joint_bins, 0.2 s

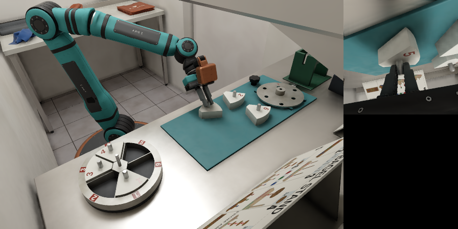R joints -45 -21 130 -50 53 82, 478 223 62, 71 -15 -69, 21 98 0, 13. Camera 982 -316 583, -64 46 -61, 63 77 -7

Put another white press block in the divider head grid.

129 126 125 131 130 121 0
